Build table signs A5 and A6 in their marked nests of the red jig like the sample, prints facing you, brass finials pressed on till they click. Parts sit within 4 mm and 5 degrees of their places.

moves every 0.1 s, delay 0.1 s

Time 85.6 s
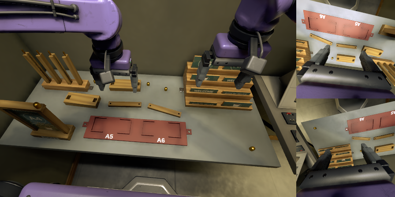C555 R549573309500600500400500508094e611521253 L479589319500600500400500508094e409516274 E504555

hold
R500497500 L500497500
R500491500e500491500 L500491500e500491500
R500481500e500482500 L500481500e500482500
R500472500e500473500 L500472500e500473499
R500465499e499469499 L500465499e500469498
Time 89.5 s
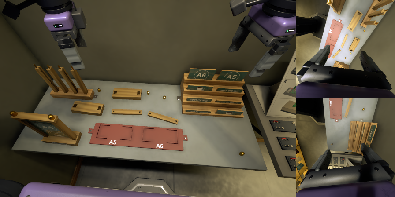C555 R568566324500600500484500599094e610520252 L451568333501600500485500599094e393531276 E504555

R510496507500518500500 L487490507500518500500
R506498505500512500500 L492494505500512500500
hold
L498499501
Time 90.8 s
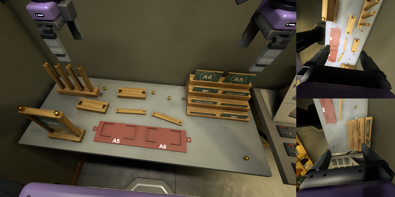C555 R571564326499600500508500600094e609520252 L447564336500600500508500600094e392532276 E504555

L498500499 B500500574
R499500500 B500500579
B500500581
R500500500500499500500 L500499499500499500500 B500500580
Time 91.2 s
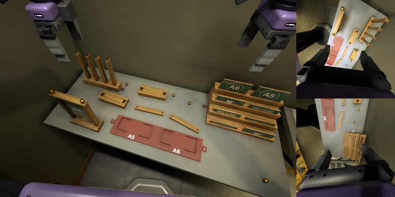C555 R571564326500600500508500600094e610520252 L446565336500600500508500600094e392533276 E504555

B500500576
B500500569
L501500500500500500500 B500500559
B500500547
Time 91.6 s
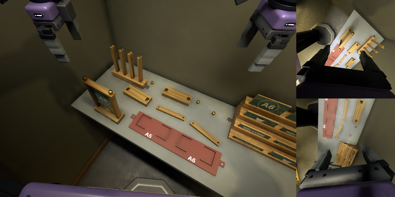C555 R571564326500600500507500600094e610520252 L446564336500600500507500600094e392533276 E504555

B500500533
R502500499 L502500500 B500500518
B505500505
R503500499500501500500 L503500500 B515500499
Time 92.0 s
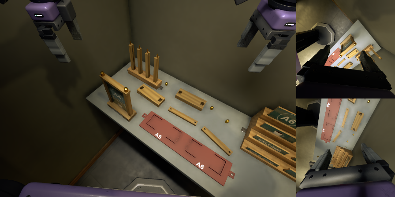C555 R571564326500600500507500600094e610520253 L446565336500600500508500600094e392533276 E504555

L502500502 B524500499
B524500500
B514500498
B504500491
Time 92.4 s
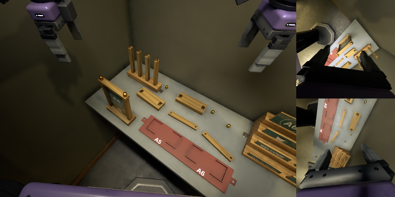C555 R571565326500600500508500600094e610520252 L447564336500600500508500600094e392532276 E504555

B499500478
L502495492501501500500 B499500463
R502500498 B499500448
R503503504 B500500437
